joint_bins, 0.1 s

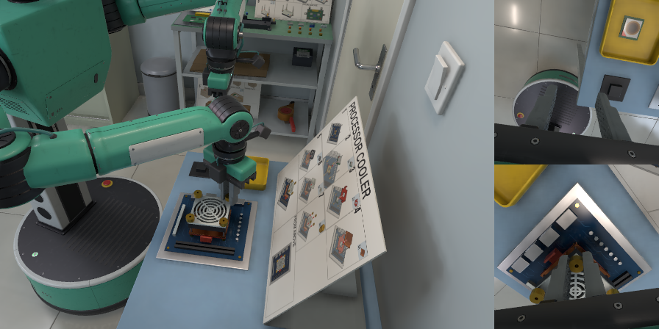R joints 94 30 -94 82 -87 88 160, 678 -155 77, 1 -1 -100, 95 -32 1, 16. L joints 104 29 -96 102 102 -88 88, 552 73 139, 0 -1 -100, 25 -97 1, 48. Torso joints 491. Camera 909 -685 675, -26 71 -66, 93 37 4

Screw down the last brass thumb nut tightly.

128 128 129 128 128 128 105 62 128 128 128 128 128 128 128 112 128
